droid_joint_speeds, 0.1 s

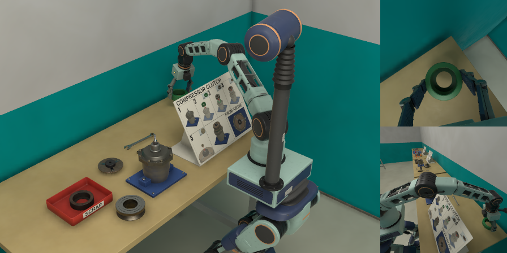R joints 26 58 12 55 -12 52 4, 722 -257 79, 27 -9 -96, -33 -95 0, 91. Torso joints 309. Base. Camera -790 1428 1259, 55 -65 -52, -76 -65 1

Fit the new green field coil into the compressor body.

[-0.20, -0.41, -0.03, 0.28, 0.02, 0.13, 0.23, 0.42, 0.000, 0.000, 0.000, 0.00]
